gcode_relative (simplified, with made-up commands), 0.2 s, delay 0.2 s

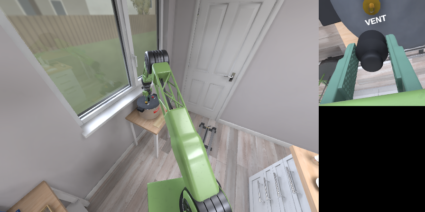R 1002 179 298, -1 0 -100, 78 -63 0, 39. Base. Head -8 41. Camera 24 183 1048, 75 -10 -66, -14 -99 0

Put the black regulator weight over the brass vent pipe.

G91 G1 X6.8 Y4.4 Z0.0 A0.0 B0.0 C0.0 S29.7
